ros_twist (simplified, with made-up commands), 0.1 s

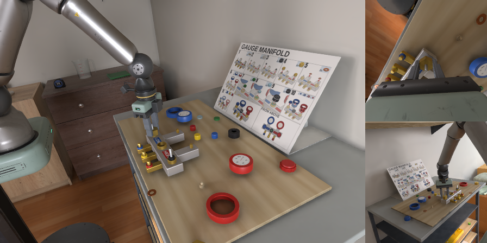R 496 -184 61, 0 0 -100, 75 66 0, 32. Camera 349 -864 439, 32 83 -46, 91 -41 -11

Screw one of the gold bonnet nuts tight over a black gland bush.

twist: {linear: {x: 0.000, y: 0.000, z: 0.000}, angular: {x: 0.00, y: 0.00, z: -1.03}}
gripper: {position: 0.024}
